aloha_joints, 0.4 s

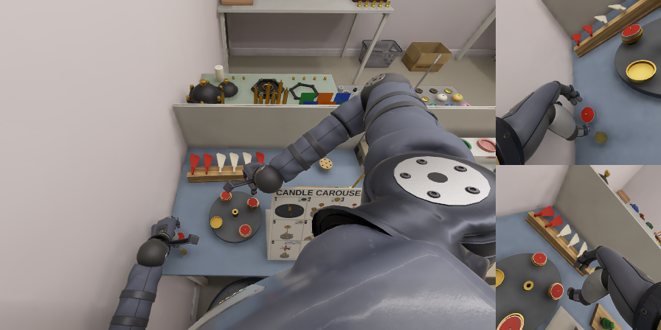R joints 67 57 -120 121 10 -70 118, 402 -263 919, -1 2 -100, 94 -35 -2, 44, tips 15 17 124, 24 76 126, 6 76 125, -10 40 66, -22 39 60. L joints 3 12 -40 90 -4 -50 25, 438 38 809, 0 0 -100, -94 34 0, 49, tips 15 -15 124, 23 -79 126, 6 -79 125, -10 -40 66, -21 -39 60. Torso joints 875. Base. Head -35 55. Camera 109 -42 1575, 46 -33 -82, -58 -81 0
[0.057, 0.203, -0.697, 1.568, -0.066, -0.877, 0.440, 0.51, 0.015, -0.015, 0.124, 0.023, -0.079, 0.126, 0.006, -0.079, 0.125, -0.010, -0.040, 0.066, -0.021, -0.039, 0.060, 1.168, 1.003, -2.100, 2.120, 0.168, -1.218, 2.063, 0.46, 0.015, 0.017, 0.124, 0.024, 0.076, 0.126, 0.006, 0.076, 0.125, -0.010, 0.040, 0.066, -0.022, 0.039, 0.060, 0.875, 0.000, 0.000, 0.000, -0.619, 0.966]

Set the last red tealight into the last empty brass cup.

[0.064, 0.178, -0.698, 1.452, -0.088, -0.784, 0.450, 0.52, 0.015, -0.014, 0.124, 0.024, -0.079, 0.126, 0.006, -0.078, 0.125, -0.010, -0.040, 0.066, -0.021, -0.039, 0.059, 1.168, 1.002, -2.100, 2.120, 0.168, -1.219, 2.063, 0.46, 0.015, 0.017, 0.124, 0.024, 0.077, 0.126, 0.006, 0.076, 0.125, -0.010, 0.040, 0.066, -0.021, 0.039, 0.060, 0.875, 0.000, 0.000, 0.000, -0.617, 0.966]
